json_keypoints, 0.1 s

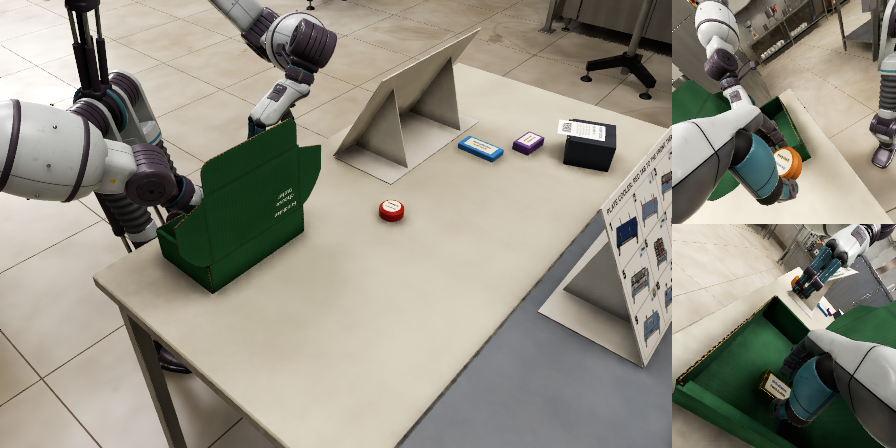R 415 -390 850, 18 -11 -98, 50 87 0, 44, tips 22 28 153, 30 92 154, 6 92 154. L 451 -149 930, 0 0 -100, 49 87 0, 49, tips 21 -21 153, 30 -92 154, 6 -89 154. Base. Camera 818 -1194 1618, -16 76 -63, 98 21 0
{"right": {"points": [393.4, -377.3, 967.5, 399.0, -417.9, 850.3, 430.8, -362.6, 850.0], "thumb": [22.5, 27.6, 152.7], "index": [29.6, 91.7, 154.3], "middle": [6.0, 91.9, 153.6]}, "left": {"points": [450.3, -148.8, 1050.3, 468.0, -119.0, 930.3, 433.7, -179.2, 930.3], "thumb": [21.5, -21.0, 153.0], "index": [29.7, -92.2, 154.4], "middle": [5.6, -89.2, 154.0]}, "base": [0.0, 0.0, 0.000]}

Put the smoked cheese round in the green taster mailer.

{"right": {"points": [386.5, -379.2, 1008.6, 389.6, -423.9, 891.4, 426.1, -360.2, 891.1], "thumb": [22.0, 21.8, 152.7], "index": [29.6, 95.3, 154.3], "middle": [6.0, 95.5, 153.6]}, "left": {"points": [445.8, -158.9, 1049.7, 459.7, -135.7, 929.7, 432.9, -182.8, 929.7], "thumb": [22.9, -43.1, 148.9], "index": [29.6, -77.1, 151.4], "middle": [5.7, -82.2, 152.2]}, "base": [-0.1, 0.1, 0.000]}
